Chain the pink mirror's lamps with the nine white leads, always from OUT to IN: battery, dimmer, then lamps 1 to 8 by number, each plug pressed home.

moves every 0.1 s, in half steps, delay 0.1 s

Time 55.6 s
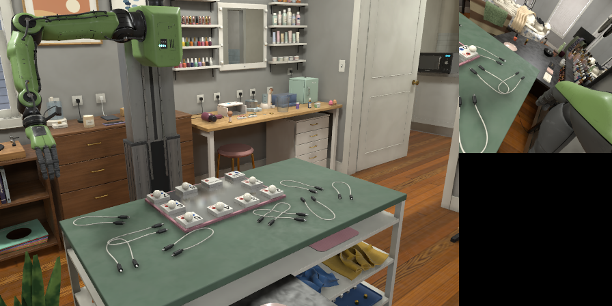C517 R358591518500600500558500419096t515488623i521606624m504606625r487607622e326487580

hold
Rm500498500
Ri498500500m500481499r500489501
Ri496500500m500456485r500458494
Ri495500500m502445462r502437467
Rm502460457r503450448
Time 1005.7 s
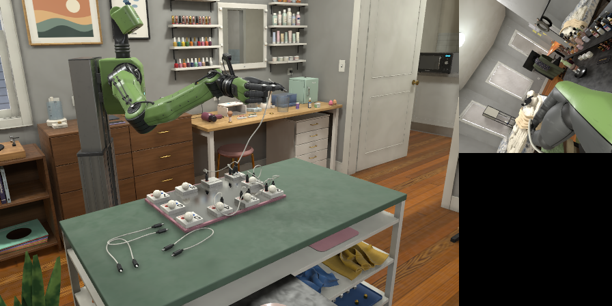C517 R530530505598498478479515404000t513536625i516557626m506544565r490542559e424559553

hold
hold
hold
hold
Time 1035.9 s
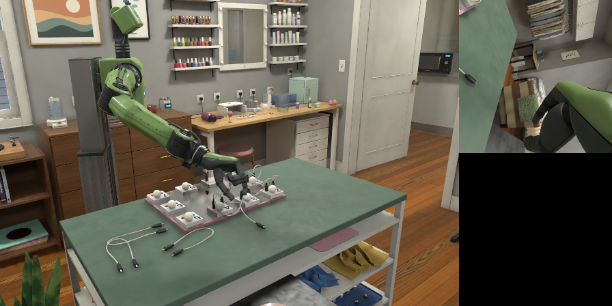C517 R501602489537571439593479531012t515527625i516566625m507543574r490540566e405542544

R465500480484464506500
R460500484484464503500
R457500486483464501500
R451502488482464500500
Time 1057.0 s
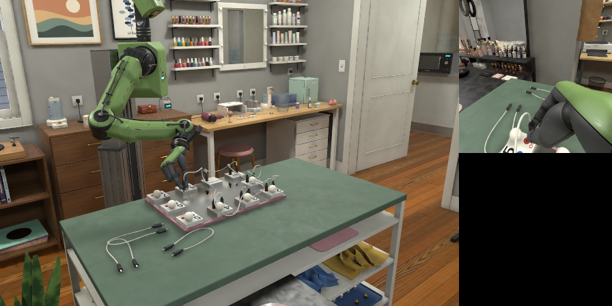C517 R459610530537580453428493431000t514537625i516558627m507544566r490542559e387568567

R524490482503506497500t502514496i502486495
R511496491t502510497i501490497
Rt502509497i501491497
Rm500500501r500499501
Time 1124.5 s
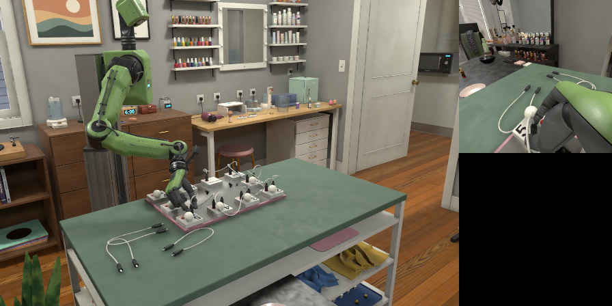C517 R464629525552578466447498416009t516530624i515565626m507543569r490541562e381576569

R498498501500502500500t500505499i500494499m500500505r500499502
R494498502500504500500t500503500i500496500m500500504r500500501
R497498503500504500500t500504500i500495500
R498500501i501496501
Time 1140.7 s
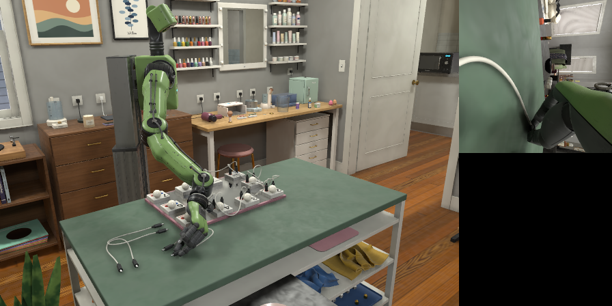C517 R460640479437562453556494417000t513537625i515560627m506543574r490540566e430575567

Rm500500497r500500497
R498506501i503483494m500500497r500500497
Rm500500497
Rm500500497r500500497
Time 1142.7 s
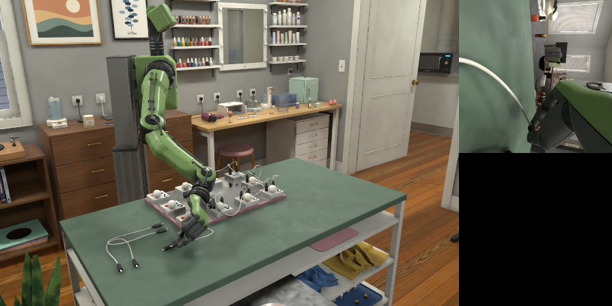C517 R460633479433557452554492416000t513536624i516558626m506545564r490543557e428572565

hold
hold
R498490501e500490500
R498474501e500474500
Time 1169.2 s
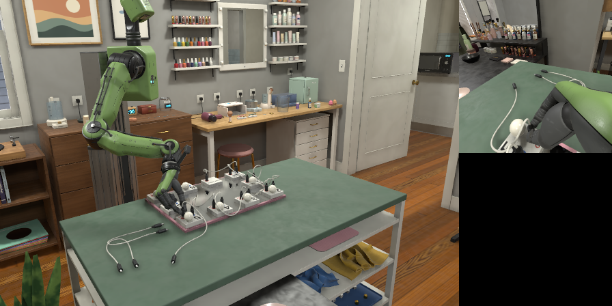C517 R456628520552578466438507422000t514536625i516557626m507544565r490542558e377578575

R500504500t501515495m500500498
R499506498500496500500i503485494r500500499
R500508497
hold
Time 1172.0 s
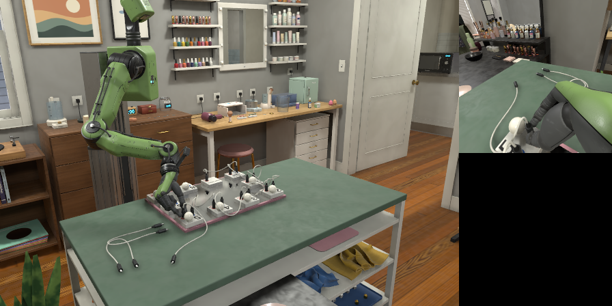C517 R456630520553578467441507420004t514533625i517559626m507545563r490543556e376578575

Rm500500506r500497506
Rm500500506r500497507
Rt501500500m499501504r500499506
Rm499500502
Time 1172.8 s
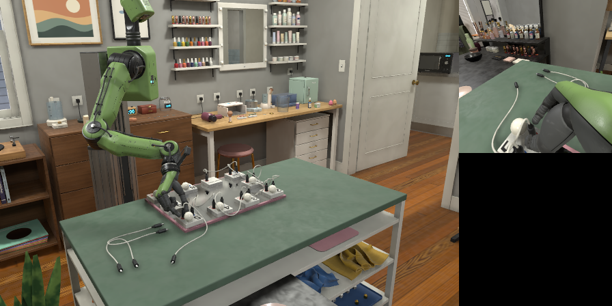C517 R457629520553578467440507420010t515529624i516565625m506544572r490540566e377578575

hold
hold
R498498501500502500500t500501500m500500501
R500498503t500506499i500495499m500500499r500500499
R501498502t500505500i500496500m500500501r500500501
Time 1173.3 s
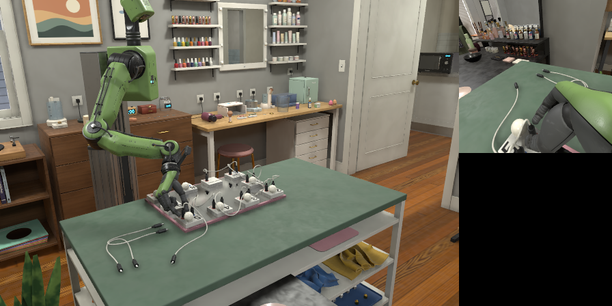C517 R457629519552578466439507421009t515530624i516565625m506544574r490540566e377578575

Rr500500501
Rt500503501i500498501
Rt500504500i500497500
Rt500505500i500496500
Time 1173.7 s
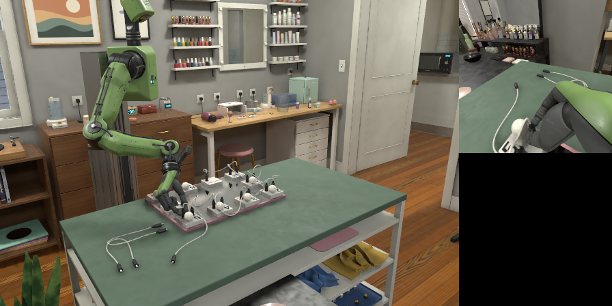C517 R457629519552578467439507421002t515535625i516561626m506544574r490540566e377578575

Rt500502499i500498499
Rt500508497i501492497m500500499r500500499
Rt501514495i502486495m500500497r500500497
Rt502518494i503483494
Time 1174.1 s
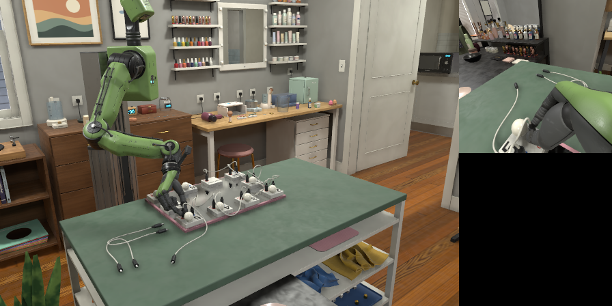C517 R457629519552578467439507421000t515537624i516559625m506544574r490540566e377578575

Rt502517494i503484494m500500497r500500497
Rm500500497r500500497
Rm500500497r500500497
Rm500500497r500500497
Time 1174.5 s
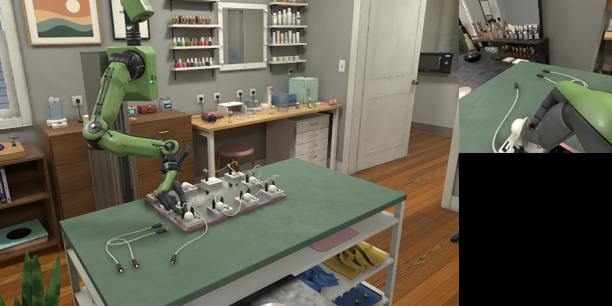C517 R457629520552578467439507421000t515537624i516558625m507544570r490540562e377578575

hold
Rm500500497r500501497
R500502500500498500500
Rm500500497r500501498
R500504500500498500500
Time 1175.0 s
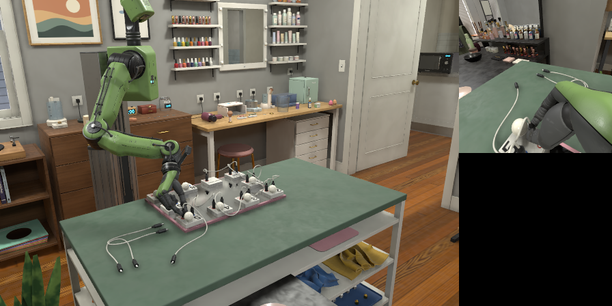C517 R457629520553578467440507420000t515537624i516558625m507544566r490541557e377578575

R500506500500498500500m500500497r500501499
R500506500500498500500
hold
hold
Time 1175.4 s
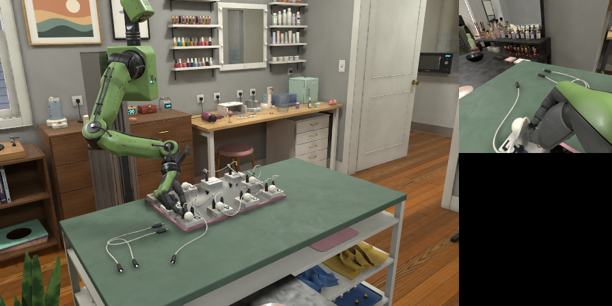C517 R457629520553578467441507420000t516537624i517558625m507544563r490542556e377578575

R498508501500498500500t501518493i502483493m500501500r500501499
R497510503500496500500t502518493
hold
hold
R500508500501500502500t501518493
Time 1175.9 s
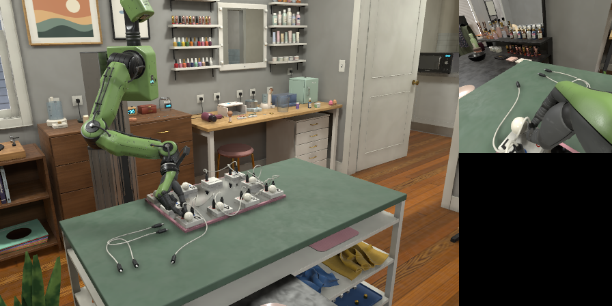C517 R457629520554578468442507419000t516538624i516558625m507545563r490543555e376577575

hold
Rt501520492i504480492
R500510500501498502500t501521491i504479491
R500512500i503478491
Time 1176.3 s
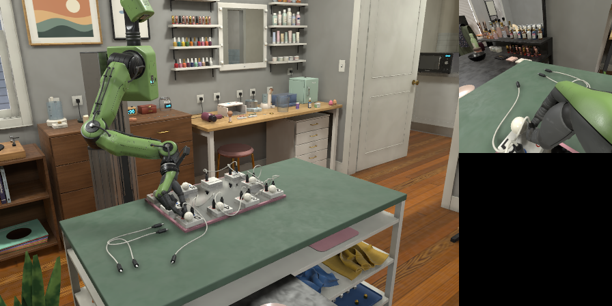C517 R457629520554578468442507418000t516538624i517559625m507545563r490543555e376577575

R497512500501496502500t501521491i500478490
hold
R497512497
hold
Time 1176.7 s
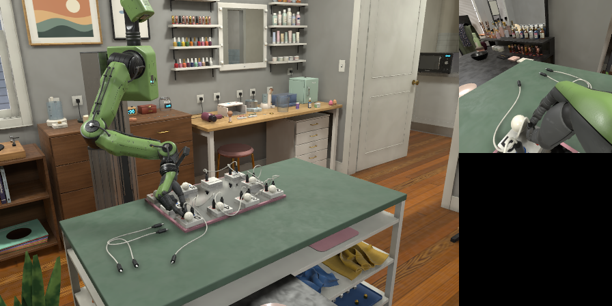C517 R457630520554578469444506417000t516539624i518559625m507545563r490543555e375577575

hold
Rt502521492
Rt503522491
R499514498501498502500i502477490
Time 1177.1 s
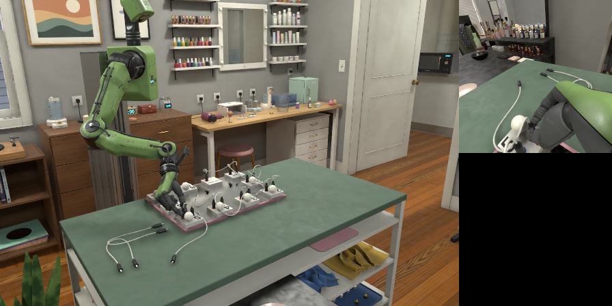C517 R457630520554578469444506417000t516538624i518559625m507545563r490543555e375577575

R499516498
R497516500501496502500
R499514498
hold
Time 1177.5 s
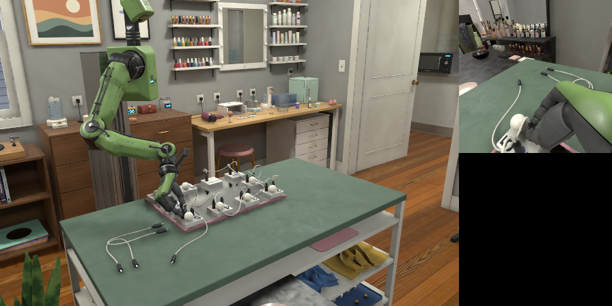C517 R457631520555578470446506416000t517538624i518559625m507545563r490543555e375577575

hold
R502506499
R503502497500500500500t501517493i501482493
Rt501506498i500494498
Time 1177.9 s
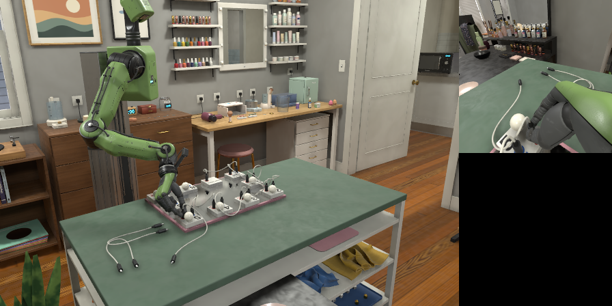C517 R457631520555578471446506416000t517538624i518559625m507545563r490543555e374577575

Rt501499500i501501500
Rt501498500i501502500
Rt501497500i501503500
Rt500496500i500504500
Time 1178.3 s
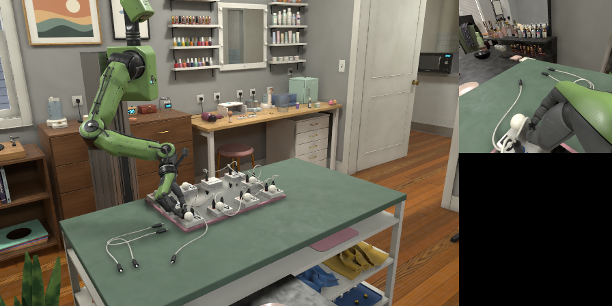C517 R457631520555578471447506416002t516536624i517561625m507545563r490543555e374577574

Rt500493500i499505500m500499505r500498504
Rt499494500i498503500m500498507r500497506
Rm500498507r500497507
Ri499500500m499500506r500499506
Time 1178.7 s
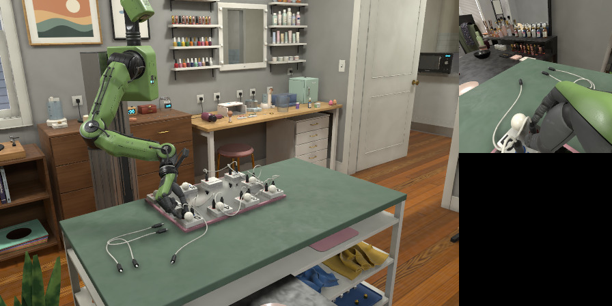C517 R457631520555578471447506416010t516530624i517566625m507544567r490541559e375577575

R498498501i499500500m500500502r500500504
R493488504497500500500m500500502r500500503
R484476508496500501500m500500502
R473464515493502501500
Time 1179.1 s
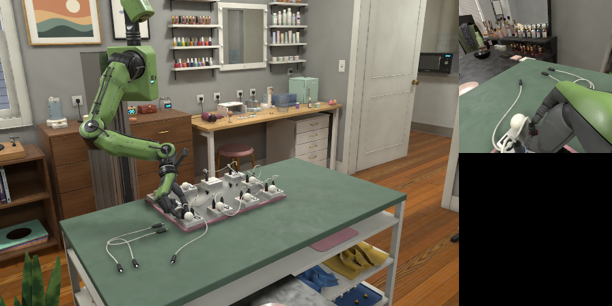C517 R457630520555578470446506416011t516528624i515566625m507543572r490540565e374576574

R463456521490502500500
R461448522489502499500
R466448518487500500500
R484458503486492511500
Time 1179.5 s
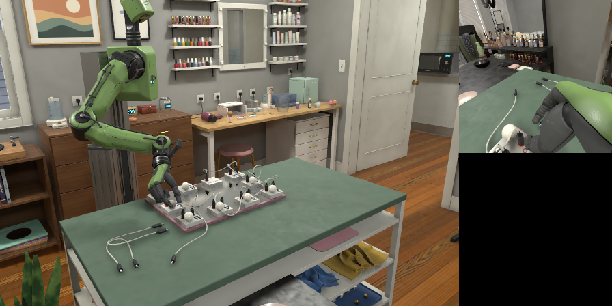C517 R450622524555576465446500416011t516528624i515566625m506543574r490540566e367567569

R503472485486484524500
R517478473487480531500
R520476468487480531500
R520472468487478531500
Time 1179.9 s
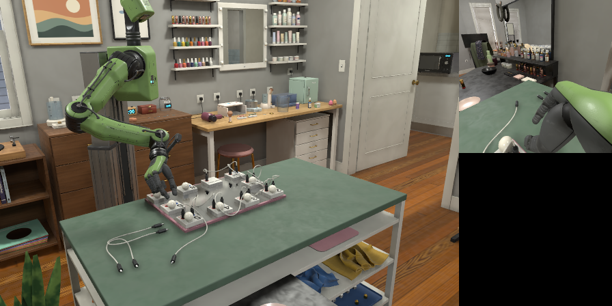C517 R449615522547580462455485412011t516528624i515566625m506543574r490540566e367559564

R519472469487478531500
R517472468487478531500
R514476467488480533500
R512482467488478533500
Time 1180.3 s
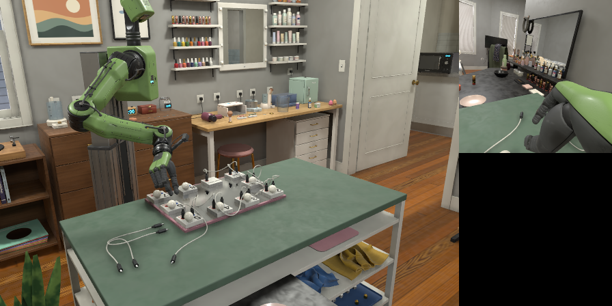C517 R452610515535586461474469409011t516528624i515566625m506543574r490540566e370558563

R510486468490478532500
R507490468491480533500
R507494468491480533500
R504498468491478533500
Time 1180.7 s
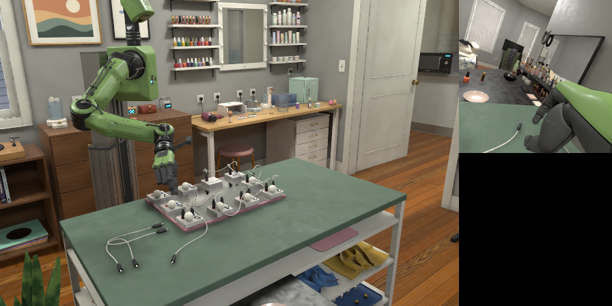C517 R454607508519589460496459409011t516528624i515566625m506543574r490540566e373557562

R504500468493478532500
R506498466493478532500
R506500466493478532500
R506500464491476533500
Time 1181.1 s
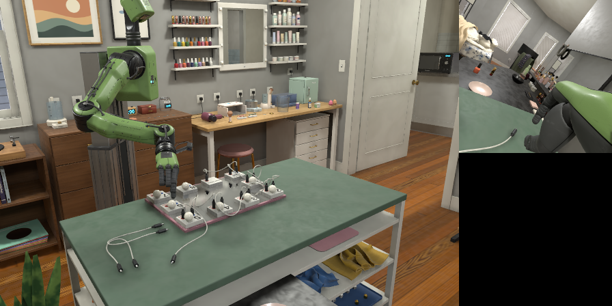C517 R454607501505590457520457412011t516528624i515566625m506543574r490540566e376559562

R506500464491476530500
R506498464491476530500
R506498464491474530500
R508498462489474530500
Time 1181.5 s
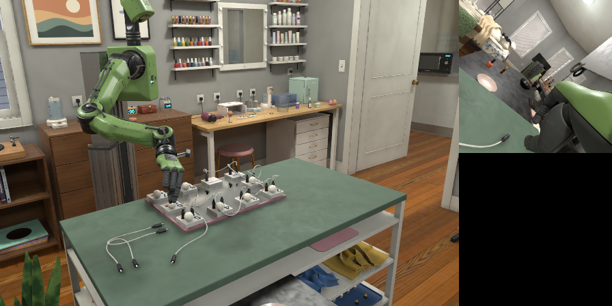C517 R455607493492587452544460420011t516528624i515566625m506543574r490540566e379561562

R508498462489474530500
R509500461487474529500
R507500461487474529500
R507500461486474527500
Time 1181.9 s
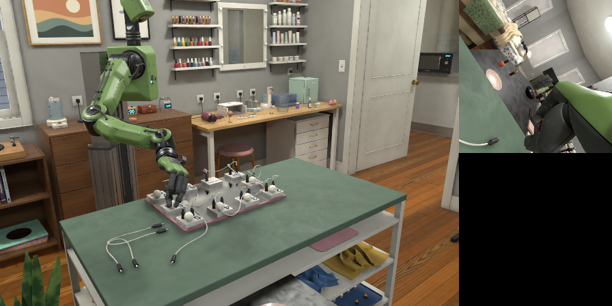C517 R456607485483581443566466433011t516528624i515566625m506543574r490540566e383563563

R506502464486474527500
R506510466486474527500
R504520471487476529500
R501524473486476530500
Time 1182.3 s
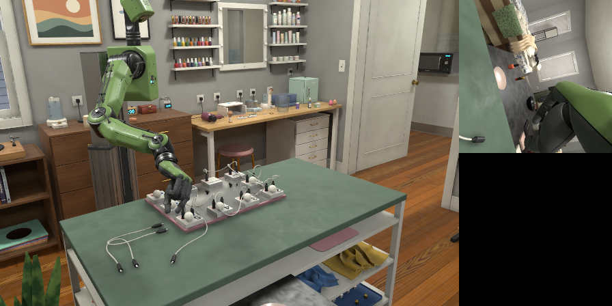C517 R458608477480571433582476449011t516528624i515566625m506543574r490540566e388565564

R501528476485474528500
R501526479483474527500
R502526483486478524500
R501514489490486516500
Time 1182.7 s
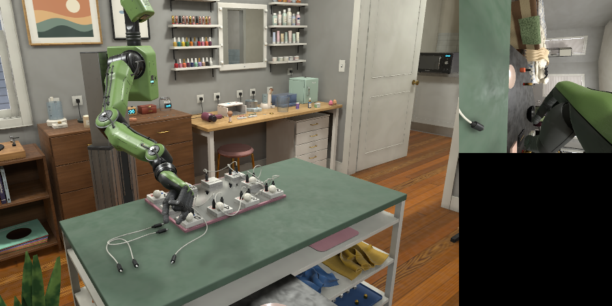C517 R458613472479560422594489467011t516528624i515566625m506543574r490540566e394567566

R500506497
hold
hold
hold
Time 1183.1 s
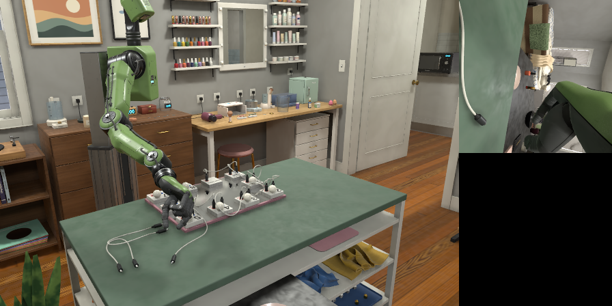C517 R458615470480555419596495473011t516528624i515566625m506543574r490540566e397568567

hold
R500504500
R500516500e500518500
R501534502e500536500
R501548502e501548502
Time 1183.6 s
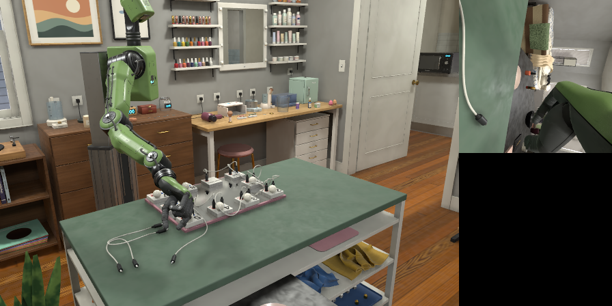C517 R458616470480555419596495473011t516528624i515566625m506543574r490540566e397569567

R500552500e504548502
R500548500e503546500
R500534500e496540498
R500516500
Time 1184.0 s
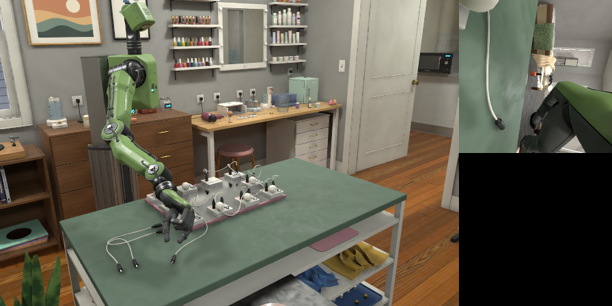C517 R458627470480555419596495473011t516528624i515566625m506543574r490540566e397579567

hold
hold
hold
R501500502
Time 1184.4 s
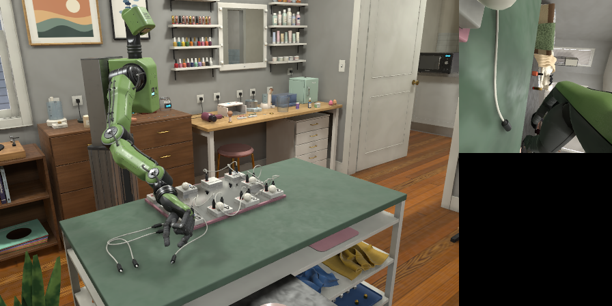C517 R458629470480555419596495473011t516528624i515566625m506543574r490540566e397582567

R500504503
R495530504503498497500
R491558505508498494500
R491562505506498495500
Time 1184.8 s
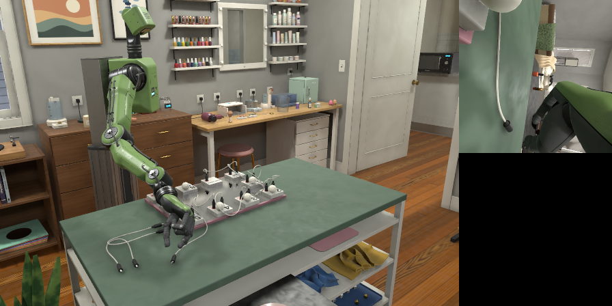C517 R458631470481555419596494473011t516528624i515566625m506543574r490540566e397582567

R498546504503498497500
R501524502
hold
Rt503500501
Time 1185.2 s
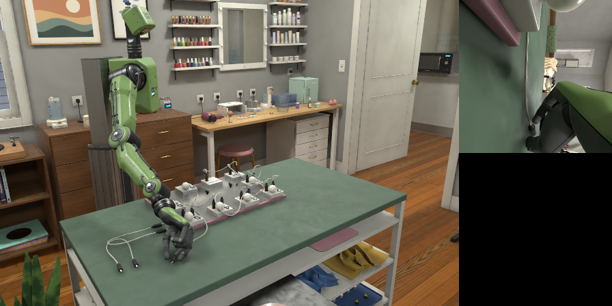C517 R457640471483558421596493474011t512528624i515566625m506543574r490540566e403584569

Rt503502501i500497500
Rt503504500i500496500
Rt503505500i500495500
Rt503506500i500495500
